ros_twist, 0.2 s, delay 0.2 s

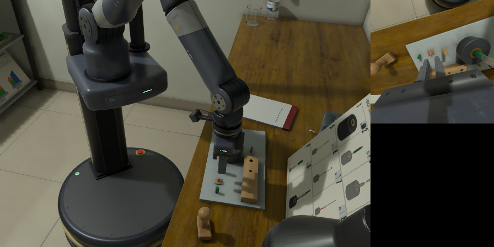R 555 139 70, -1 0 -100, -78 63 1, 16. Base. Camera 1078 -259 716, -69 38 -61, 47 88 1

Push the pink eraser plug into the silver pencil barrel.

twist: {linear: {x: 0.001, y: -0.002, z: -0.010}, angular: {x: 0.00, y: 0.00, z: 0.00}}
gripper: {position: 0.016}
cmd_vel: {linear: {x: 0.000, y: 0.000}, angular: {z: 0.00}}
